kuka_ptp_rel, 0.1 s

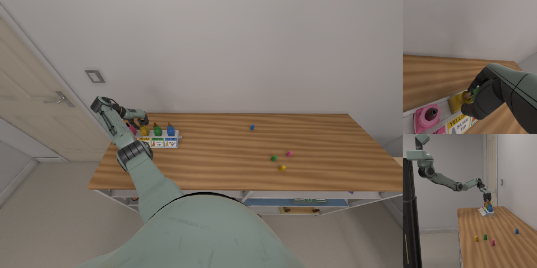R joints -46 60 42 -38 -101 85, 672 437 126, 0 0 -100, 69 -73 0, 21, tips 19 28 149, 21 82 150, 9 54 84, -14 51 75. Torso joints 663. Base. Head 5 50. Camera 106 6 758, 64 5 -77, 8 -100 0

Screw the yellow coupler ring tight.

GRIP(21.9)
SET_thumb({thumb_x -6.2, thumb_y 1.6, thumb_z 0.0})
SET_index({index_x 6.5, index_y -1.7, index_z 0.0})
